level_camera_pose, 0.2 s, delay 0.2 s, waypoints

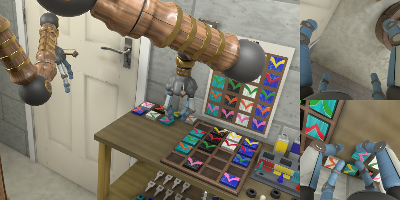R 174 601 1111, 1 100 0, -65 0 76, 48, tips 0 -34 179, 34 0 179, 0 34 179, -34 0 179. L -407 607 1335, 0 100 0, 79 0 -62, 195, tips 0 110 179, 110 0 179, 0 -110 179, -110 0 179. Base. Camera 1461, 4 44 90, 100 -10 0
R543650528501600500435500576048t500500500i500500500m500500500r500500500 L398652584500600500579500438195t500500500i500500500m500500500r500500500 B500500500

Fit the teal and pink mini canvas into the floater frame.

R534656534500600500420500559049t500500499m500501500r499500500
